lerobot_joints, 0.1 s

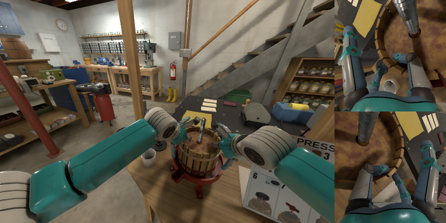R joints 22 10 -36 87 -3 -57 124, 536 -90 910, 70 17 -69, 23 -97 -1, 15, tips 0 -14 122, 80 0 120, 0 14 123, -80 0 120. L joints 20 1 -27 84 -4 -58 109, 539 69 914, 67 -19 -71, -29 -96 -1, 19, tips 0 15 123, 86 0 117, 0 -17 123, -86 0 117. Torso joints 611. Base. Head 16 28. Camera 163 25 1234, 85 24 -47, 28 -96 0
{"right_j1.pos": 21.8, "right_j2.pos": 10.1, "right_j3.pos": -36.3, "right_j4.pos": 86.8, "right_j5.pos": -2.6, "right_j6.pos": -57.0, "right_j7.pos": 124.4, "right_grip.pos": 12, "right_thumb_x.pos": 0.0, "right_thumb_y.pos": -14.3, "right_thumb_z.pos": 121.6, "right_index_x.pos": 80.3, "right_index_y.pos": 0.0, "right_index_z.pos": 119.6, "right_middle_x.pos": 0.0, "right_middle_y.pos": 14.2, "right_middle_z.pos": 122.7, "right_ring_x.pos": -79.9, "right_ring_y.pos": 0.0, "right_ring_z.pos": 119.8, "left_j1.pos": 19.9, "left_j2.pos": 0.8, "left_j3.pos": -27.2, "left_j4.pos": 84.4, "left_j5.pos": -3.9, "left_j6.pos": -58.1, "left_j7.pos": 109.4, "left_grip.pos": 15, "left_thumb_x.pos": 0.0, "left_thumb_y.pos": 15.4, "left_thumb_z.pos": 122.8, "left_index_x.pos": 85.8, "left_index_y.pos": 0.0, "left_index_z.pos": 116.8, "left_middle_x.pos": 0.0, "left_middle_y.pos": -16.5, "left_middle_z.pos": 122.9, "left_ring_x.pos": -85.8, "left_ring_y.pos": 0.0, "left_ring_z.pos": 116.9, "t1.pos": 611.5, "forward.pos": 0.0, "left.pos": 0.0, "turn_left.pos": 0.0, "pan.pos": 16.1, "tilt.pos": 27.9}

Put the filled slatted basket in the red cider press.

{"right_j1.pos": 21.8, "right_j2.pos": 10.1, "right_j3.pos": -36.4, "right_j4.pos": 86.4, "right_j5.pos": -2.4, "right_j6.pos": -57.1, "right_j7.pos": 124.4, "right_grip.pos": 27, "right_thumb_x.pos": 0.0, "right_thumb_y.pos": -27.3, "right_thumb_z.pos": 122.6, "right_index_x.pos": 92.8, "right_index_y.pos": 0.0, "right_index_z.pos": 111.5, "right_middle_x.pos": 0.0, "right_middle_y.pos": 20.3, "right_middle_z.pos": 122.8, "right_ring_x.pos": -91.3, "right_ring_y.pos": 0.0, "right_ring_z.pos": 112.2, "left_j1.pos": 19.9, "left_j2.pos": 0.8, "left_j3.pos": -27.1, "left_j4.pos": 84.3, "left_j5.pos": -3.9, "left_j6.pos": -58.2, "left_j7.pos": 109.4, "left_grip.pos": 23, "left_thumb_x.pos": 0.0, "left_thumb_y.pos": 19.4, "left_thumb_z.pos": 123.2, "left_index_x.pos": 94.8, "left_index_y.pos": 0.0, "left_index_z.pos": 109.8, "left_middle_x.pos": 0.0, "left_middle_y.pos": -22.0, "left_middle_z.pos": 122.7, "left_ring_x.pos": -94.8, "left_ring_y.pos": 0.0, "left_ring_z.pos": 109.8, "t1.pos": 611.4, "forward.pos": -0.1, "left.pos": 0.0, "turn_left.pos": 0.0, "pan.pos": 16.1, "tilt.pos": 27.9}
